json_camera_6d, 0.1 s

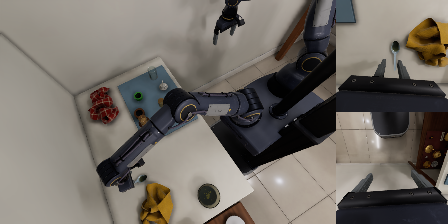R 312 -415 945, 9 43 90, -83 53 -17, 110. L -164 291 746, 10 43 90, 39 81 -43, 32. Base. Camera 1667, -9 -43 -90
{"right": {"position": [0.312, -0.415, 0.945], "rotation": [0.544, 0.731, -0.412, -0.834, 0.526, -0.166], "gripper": 0.110}, "left": {"position": [-0.164, 0.291, 0.746], "rotation": [0.917, -0.390, 0.086, 0.387, 0.814, -0.434], "gripper": 0.032}, "base": [0.000, 0.000, 0.000]}

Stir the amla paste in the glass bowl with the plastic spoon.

{"right": {"position": [0.312, -0.415, 0.945], "rotation": [0.544, 0.732, -0.411, -0.834, 0.526, -0.167], "gripper": 0.110}, "left": {"position": [-0.174, 0.317, 0.749], "rotation": [0.888, -0.443, 0.122, 0.450, 0.786, -0.424], "gripper": 0.032}, "base": [0.000, 0.000, 0.000]}
